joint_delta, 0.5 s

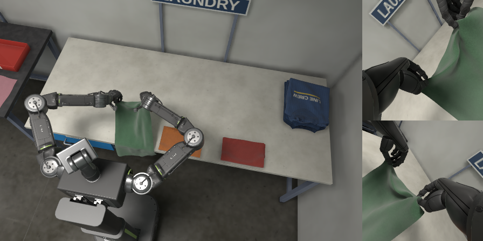R joints 105 44 -99 109 73 -55 44, 553 -88 1099, 7 4 -100, 87 49 9, 0, tips 13 42 101, 22 52 106, 3 41 102, -11 42 102, -23 43 92. L joints 111 36 -112 111 61 -57 74, 553 72 1064, 8 -2 -100, -97 25 -8, 0, tips 15 -37 101, 19 -51 106, 3 -49 104, -10 -44 103, -23 -45 92. Torso joints 755. Base. Camera -206 -410 2467, 45 6 -89, 18 -98 2

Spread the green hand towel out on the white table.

R503503501507499497504500t503519489i495481492m500498499r500500500 L503503501507498497504499t501481490i498518493m501506497r500500500 B575499499
